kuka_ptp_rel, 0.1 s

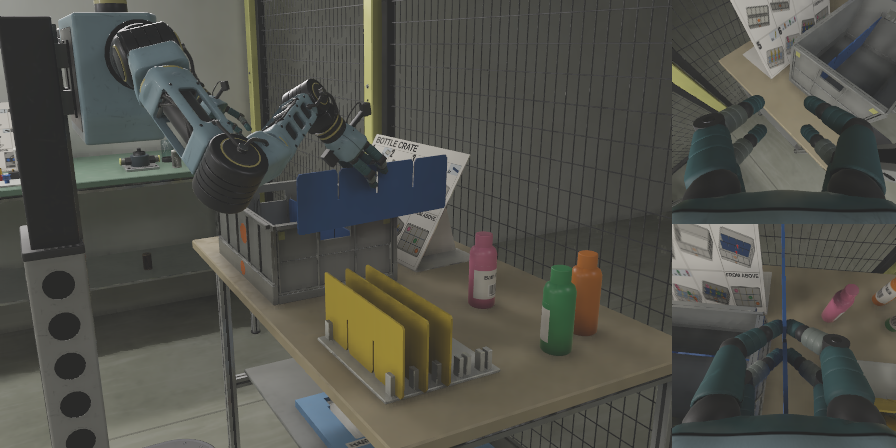R joints 12 52 -24 132 27 -74 132, 501 -224 257, 70 7 -71, 10 -99 0, 0, tips 19 -6 130, 19 7 131, -19 7 131, -19 -6 130. L joints 78 108 -97 107 -41 45 -165, 422 420 274, 54 -54 -64, -70 -71 0, 40, tips 19 28 131, 19 -28 131, -19 -28 131, -19 28 131. Torso joints 762. Base. Camera -138 -1371 525, 42 87 -27, 90 -44 -2

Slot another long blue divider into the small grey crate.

R: PTP_REL {A1 0.73, A2 0.17, A3 -0.31, A4 0.73, A5 2.49, A6 0.62, A7 -2.64}
L: PTP_REL {A1 0.00, A2 -0.03, A3 -0.05, A4 -0.02, A5 0.02, A6 -0.04, A7 -0.05}
L: GRIP(40.1)
